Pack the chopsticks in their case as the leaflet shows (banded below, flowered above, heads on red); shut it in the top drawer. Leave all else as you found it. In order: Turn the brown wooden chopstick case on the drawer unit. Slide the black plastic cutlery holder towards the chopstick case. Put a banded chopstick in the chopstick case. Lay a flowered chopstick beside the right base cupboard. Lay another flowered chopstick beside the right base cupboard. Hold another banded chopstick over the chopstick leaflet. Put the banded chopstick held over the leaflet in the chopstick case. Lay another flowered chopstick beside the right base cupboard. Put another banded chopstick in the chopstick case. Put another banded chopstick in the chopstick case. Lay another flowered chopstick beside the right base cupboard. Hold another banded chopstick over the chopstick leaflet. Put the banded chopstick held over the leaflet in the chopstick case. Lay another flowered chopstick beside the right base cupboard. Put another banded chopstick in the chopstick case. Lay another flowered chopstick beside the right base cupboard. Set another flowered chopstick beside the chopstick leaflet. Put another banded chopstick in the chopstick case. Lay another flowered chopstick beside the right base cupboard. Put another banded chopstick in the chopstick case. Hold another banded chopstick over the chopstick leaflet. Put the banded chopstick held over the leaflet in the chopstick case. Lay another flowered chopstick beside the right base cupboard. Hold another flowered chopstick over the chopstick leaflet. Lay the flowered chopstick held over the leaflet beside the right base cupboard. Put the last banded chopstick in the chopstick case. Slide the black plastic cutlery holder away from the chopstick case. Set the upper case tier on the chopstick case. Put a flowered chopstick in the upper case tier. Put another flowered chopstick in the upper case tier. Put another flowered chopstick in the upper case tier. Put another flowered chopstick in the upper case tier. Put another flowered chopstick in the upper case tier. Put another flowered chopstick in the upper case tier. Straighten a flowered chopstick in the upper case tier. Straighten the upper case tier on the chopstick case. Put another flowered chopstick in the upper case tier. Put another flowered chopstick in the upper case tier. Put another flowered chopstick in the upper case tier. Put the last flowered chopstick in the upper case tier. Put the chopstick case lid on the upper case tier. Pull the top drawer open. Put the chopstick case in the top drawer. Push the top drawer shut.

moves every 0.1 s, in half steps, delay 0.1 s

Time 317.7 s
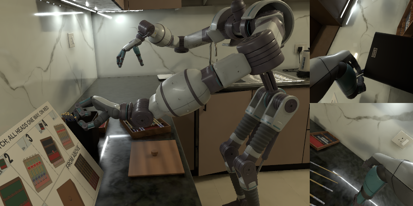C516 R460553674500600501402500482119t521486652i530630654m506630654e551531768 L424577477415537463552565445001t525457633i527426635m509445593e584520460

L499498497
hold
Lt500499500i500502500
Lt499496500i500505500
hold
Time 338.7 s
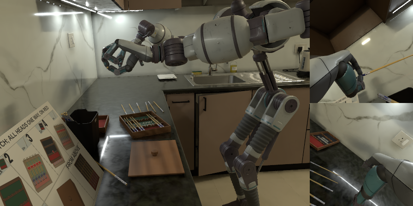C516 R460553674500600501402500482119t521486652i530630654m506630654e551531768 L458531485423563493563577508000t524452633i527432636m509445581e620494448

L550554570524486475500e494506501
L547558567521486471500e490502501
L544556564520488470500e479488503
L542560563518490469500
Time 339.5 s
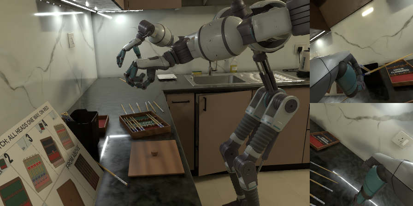C516 R460553674500600501402500482119t521486652i530630654m506630654e551531768 L478557512454589504583541538000t524452633i527432636m509445581e614491449

L536570552514496464500e455502511
L534572551512498463500e452496512
L532574550511500464500e447494516
L531574548510502463500e444490516
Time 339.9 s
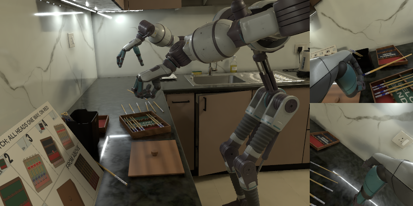C516 R460553674500600501402500482119t521486652i530630654m506630654e551531768 L487572523478597512589515543000t524452633i527432636m509445581e605491451

L531578548510502463500e440494519
L531580548510502463500e440498519
L528574545511504464500e444504521
L527572539509504468500e445506522
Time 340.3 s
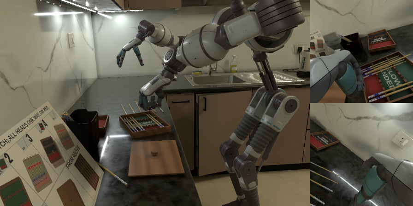C516 R460553674500600501402500482119t521486652i530630654m506630654e551531768 L494589533503598519590489542000t524452633i527432636m509445581e594491455

L520560532507504474500e455508518
L511542519505504484500e471504512
L506528506
L502512501
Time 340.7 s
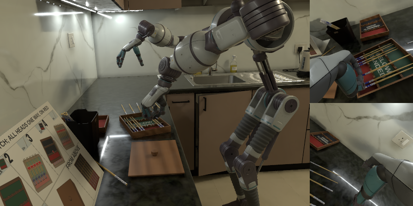C516 R460553674500600501402501482119t521486652i530630654m506630654e551531768 L499600539519595523588473538000t524452633i527432636m509445581e584492459

L500506500
L500504500
L500504500
hold
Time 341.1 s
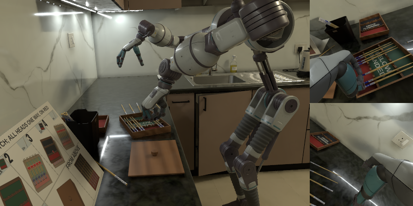C516 R460553674500600501402500482119t521486652i530630654m506630654e551531768 L499601539519595523588473538000t524452633i527432636m509445581e584493459

hold
L501504498
L501522498503502502500e512528493
L502540497507506504500e518546490
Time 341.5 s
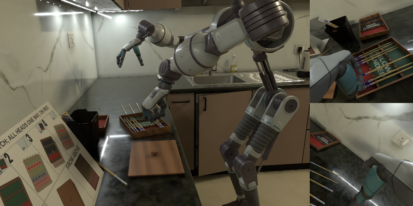C516 R460553674500600501402500482119t521486652i530630654m506630654e551531768 L499602539519595523588473538000t524452633i527432636m509445581e584493459

L503542495e514540493
L502530497503502502500
L499516502
L501514503
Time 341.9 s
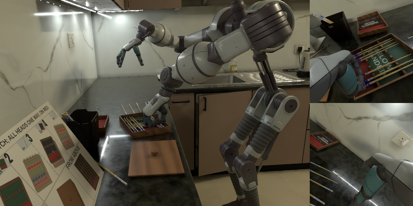C516 R460552674500600501402500482119t521486652i530630654m506630654e551531768 L499609539518595526590473535000t524452633i527432636m509445581e586500458

hold
hold
hold
Lt500498500
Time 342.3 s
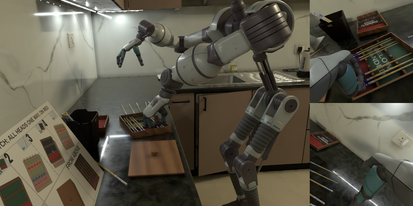C516 R460553674500600501402500482119t521486652i530630654m506630654e551531768 L499611539518595526590474535000t524452633i527432636m509445581e586501458

Lt500499500i500501499
Lt500501500i500499500
hold
Lt500502500i500499500
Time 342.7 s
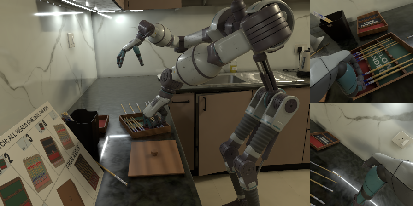C516 R460553674500600501402500482119t521486652i530630654m506630654e551531768 L499611539518595526590474535000t524453633i527431636m509445581e586501458

Lt500503500i500497500m500500502
Lt500506500i499494500m500501507
Lt500504500m500501509
Lm500500507
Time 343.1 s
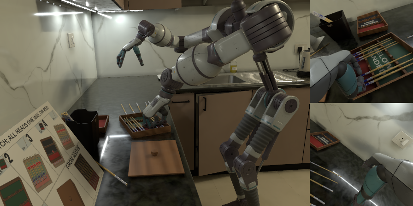C516 R460553674500600501402500482119t521486652i530630654m506630654e551531768 L499611539518595526590474535000t524457633i527427636m509446585e586501458

Lm500500503
L500498500m500500503
L498486499m500500503
L499470497
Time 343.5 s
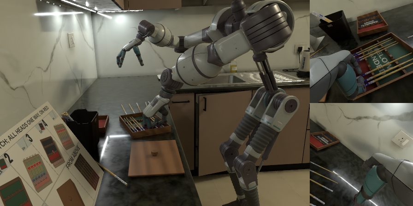C516 R460553674500600501402500482119t521486652i530630654m506630654e551531768 L499610539518595526590474535002t524458633i526425636m509446591e586501458

L498452496
L494440494499502502500e517468492
L476434475492508509500
L457436453486514515500
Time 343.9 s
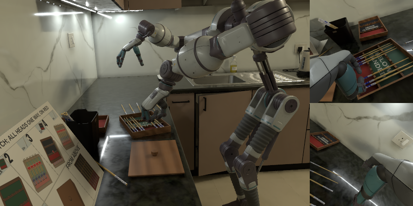C516 R460553674500600501402500482119t521486652i530630654m506630654e551531768 L498600538516595525591475534002t524458633i526425636m509446592e588498457

L445438438483516515500
L443440434480516516500e514474497
L443440434479516517500e514474497
L441440436479516517500e510478499
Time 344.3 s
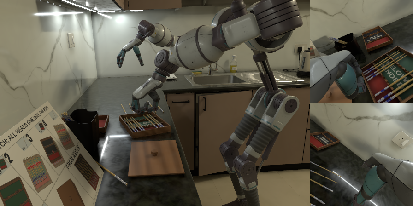C516 R460553674500600501402500482119t521486652i530630654m506630654e551531768 L486587524507599511596490526002t524458633i526425636m509446592e592492455

L441444436479516515500e508482498
L440440435477516516500e504482500
L443446434476514515500e502486501
L441442433476514515500e502486501
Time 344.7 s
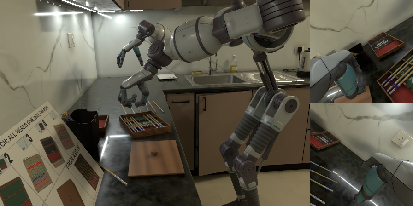C516 R460553674500600501402501482119t521486652i530630654m506630654e551531768 L474575510496600495599504515002t524458633i526425636m509446592e594488455

L440444435474514514500e498482503
L441450433472512513500e492484505
L438446434472512513500e488482507
L441456433471512512500e488488507
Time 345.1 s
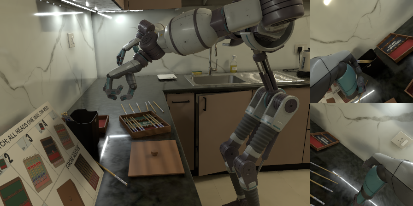C516 R460552674500600501402500482119t521486652i530630654m506630654e551530768 L461563496486596478599515503002t524458633i526425636m509446592e594484456

L439448432470512514500e486484507
L439452432471510512500
L439454432470510509500
L438458431468508508500
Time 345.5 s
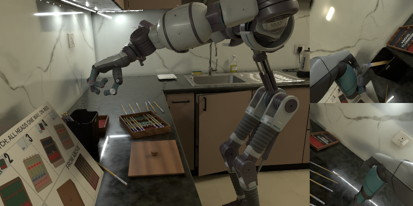C516 R460553674500600501402500482119t521486652i530630654m506630654e551531768 L447553481476589460597523491002t524458633i526425636m509446592e590481457

L436458430467508510500e471490515
L438460434468508508500e470486516
L447464442471506508500e471492515
L457470453477504506500e477492514
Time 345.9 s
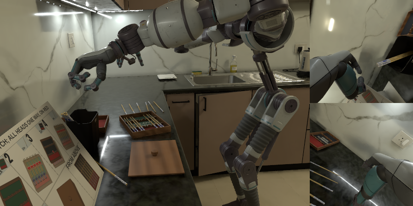C516 R460553674500600501402501482119t521486652i530630654m506630654e551531768 L434544466469576444595524480002t524458633i526425636m509446592e584479461

L470484466483502504500e479500510
L479488474489502502500e486498507
L486492484492502502500e493502503
L492494490e496500502
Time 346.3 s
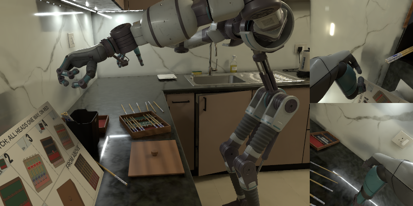C516 R460553674500600501402500482119t521486652i530630654m506630654e551531768 L428539459466569436594524476002t524458633i526425636m509446592e580478463

L497502498497500501500
hold
hold
hold
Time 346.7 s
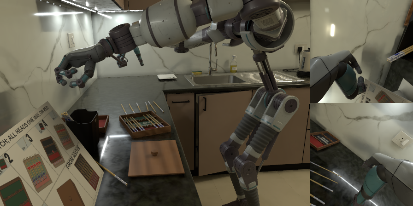C516 R460553674500600501402500482119t521486652i530630654m506630654e551531768 L427539458466568435594524476002t524458633i526425636m509446592e579478463

hold
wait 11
L494520524500492493500e476514508
L488542547500484486500e450520525
L483558563499482480500e428510541
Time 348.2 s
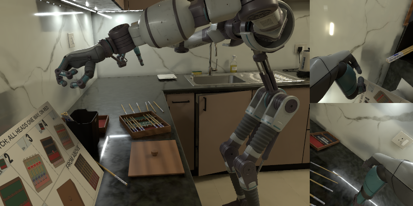C516 R460553674500600501402500482119t521486652i530630654m506630654e551531768 L427542461470569434595521479002t524458633i526425636m509446592e578478464

L481550562499482480500
L486544555499484483500
L493540543500486486500
L493524529499490490500
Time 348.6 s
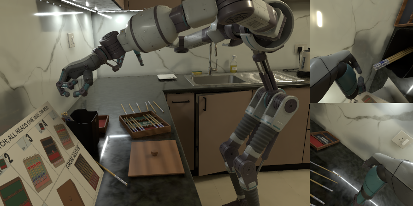C516 R460553674501600501402501482119t521486652i530630654m506630654e551531768 L424552472487571431599509490002t524458633i526425636m509446592e564480473

L496518521500492493500
L497512512500496496500
L497506508499498497500
hold
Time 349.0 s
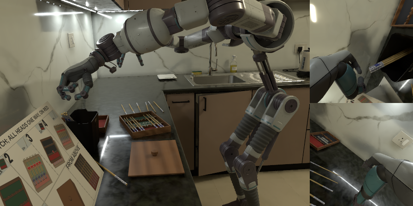C516 R460553674500600501402500482119t521486652i530630654m506630654e551531768 L424556476494572431600504495002t524458633i526425636m509446592e558481477

hold
L500500500
hold
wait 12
L499502502500508507500t500499500i500502500
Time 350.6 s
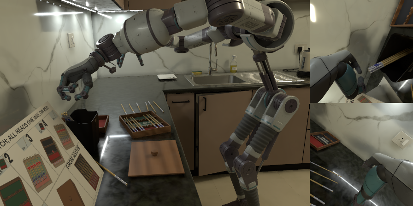C516 R460553674500600501402500482119t521486652i530630654m506630654e551531768 L424556476494572430600504495002t524458633i526425636m509446592e557481478

L499506502500518514500t500498499i500502499
L502508501500524519500t500499500i500501500e539514466
L503510499500526519500
L500510500500524519500
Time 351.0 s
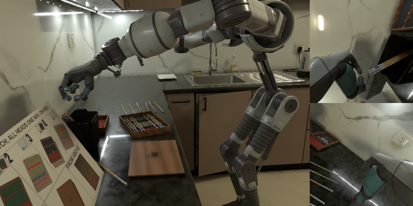C516 R460553674500600501402500482119t521486652i530630654m506630654e551531768 L423557477479570432598513483000t524457633i527426635m509446592e562483474

L498510499500524519500
L497508501499526521500
L500510500499526521500
L501510498500524519500
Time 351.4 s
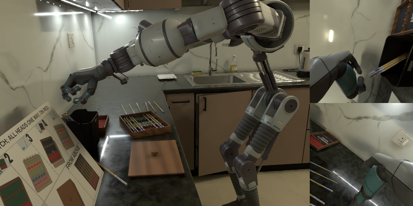C516 R460553674500600501402500482119t521486652i530630654m506630654e551531768 L422558478458565437591526466001t524457633i527426636m509446592e570489467

L501510498500524519500
L498510499500524519500
L499510497499520516500
L497510498
